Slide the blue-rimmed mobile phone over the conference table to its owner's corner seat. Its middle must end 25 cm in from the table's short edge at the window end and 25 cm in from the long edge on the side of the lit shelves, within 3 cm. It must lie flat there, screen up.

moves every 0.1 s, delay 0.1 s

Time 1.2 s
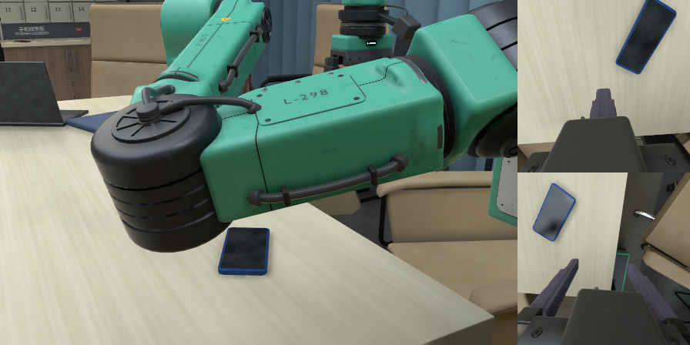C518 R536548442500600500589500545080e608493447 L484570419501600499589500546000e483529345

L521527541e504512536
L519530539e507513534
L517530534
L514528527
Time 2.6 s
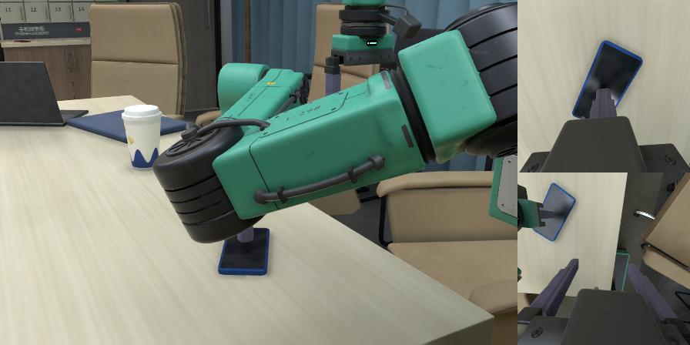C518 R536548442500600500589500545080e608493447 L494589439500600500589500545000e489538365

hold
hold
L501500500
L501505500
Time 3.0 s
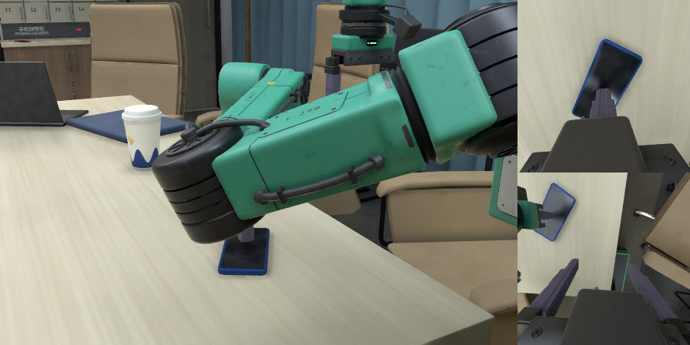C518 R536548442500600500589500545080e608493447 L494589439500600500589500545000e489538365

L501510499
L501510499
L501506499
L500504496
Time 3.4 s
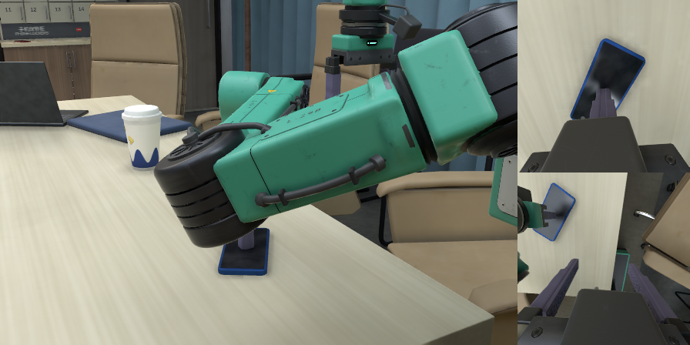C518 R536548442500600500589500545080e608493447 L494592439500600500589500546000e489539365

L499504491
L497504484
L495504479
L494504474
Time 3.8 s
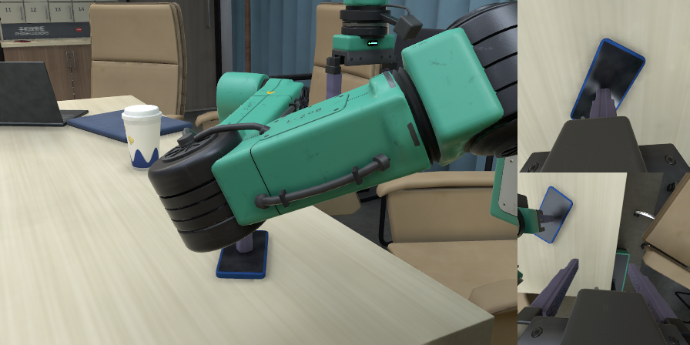C518 R537548442500600500589500545080e608493447 L493592433500600501589500545000e488539359

L494504471
L495504473
L495504477
L497504483
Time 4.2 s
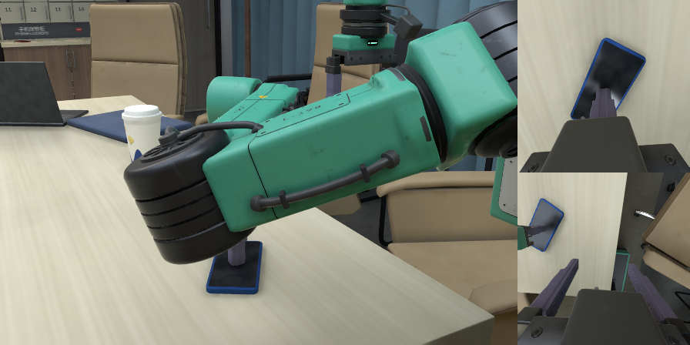C518 R536548442500600500589500545080e608493447 L490592423500600501589500546000e485535349

L498504487
hold
hold
hold
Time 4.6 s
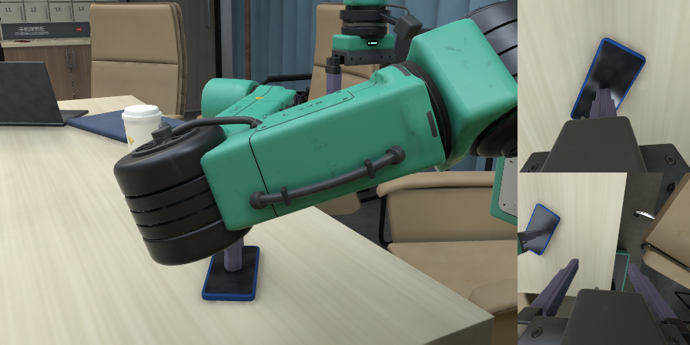C518 R537548442500600500589500545080e608493447 L490592422500600501589500545000e485534347

L500496497
L500485496499500500540
L501470498500500500540
L503461498500500500540
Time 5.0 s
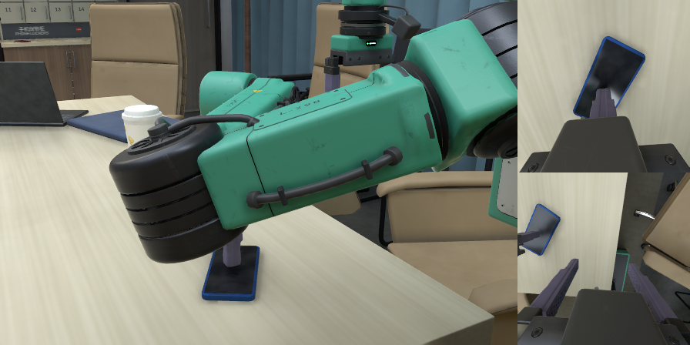C518 R536548442500600500589500545080e608493447 L490586421500600500589500545012e484532346

L504457497500500500540
L504459496500500500540
L504467496
L503477496
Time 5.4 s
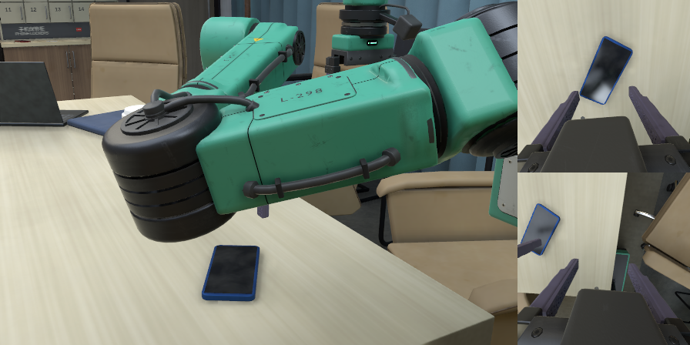C518 R536548442500600500589500545080e608493447 L491569419500600501589500546080e483528347

L502488497
hold
hold
L502499500
hold
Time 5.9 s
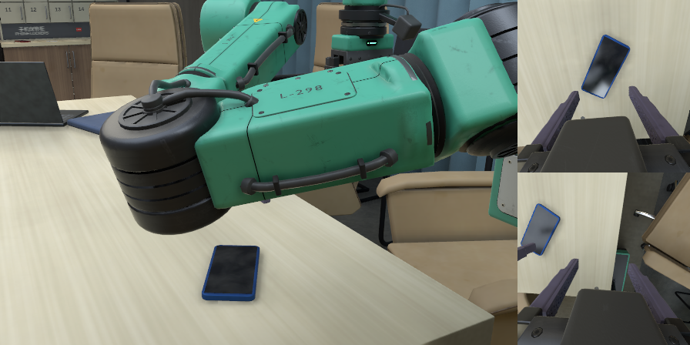C518 R536548442500600500589500545080e608493447 L491567419500600500589500546080e483528347

hold
hold
hold
hold
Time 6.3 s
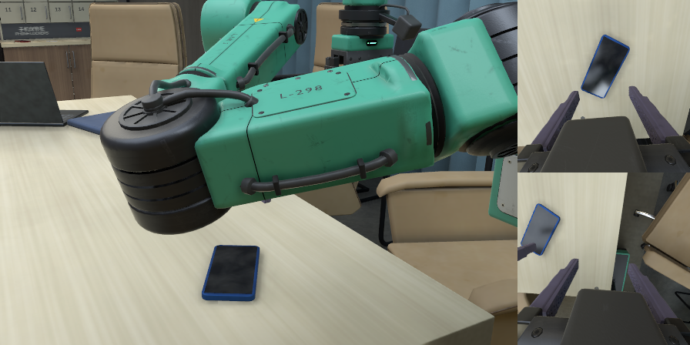C518 R536548442500600500589500545080e608493447 L491567419500600500589500546080e483528348

hold
hold
hold
hold
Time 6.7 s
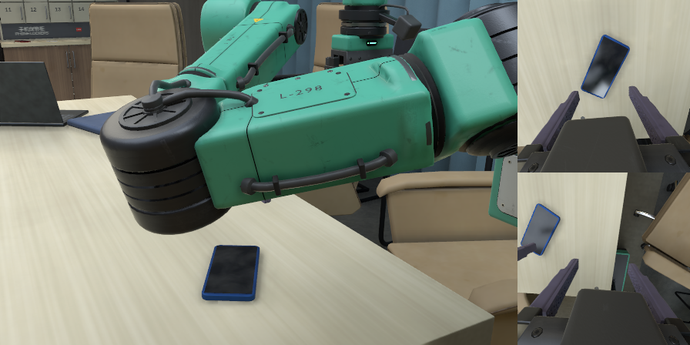C518 R536548442500600500589500545080e608493447 L491567419500600500589500546080e483528348

done
